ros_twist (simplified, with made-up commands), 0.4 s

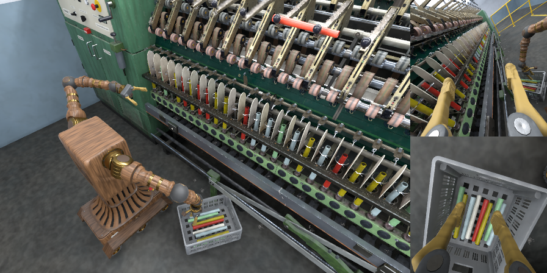R 246 -500 230, -20 2 -98, 50 86 -9, 54. L 393 69 885, 27 -96 -7, -91 -23 -34, 100. Camera -194 -1046 1683, 52 49 -70, 68 -74 -2

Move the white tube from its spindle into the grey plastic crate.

right_twist: {linear: {x: -0.017, y: 0.015, z: 0.203}, angular: {x: 0.00, y: -0.01, z: 0.00}}
right_gripper: {position: 0.100}
left_twist: {linear: {x: 0.000, y: 0.000, z: 0.000}, angular: {x: 0.00, y: 0.00, z: 0.00}}
left_gripper: {position: 0.100}
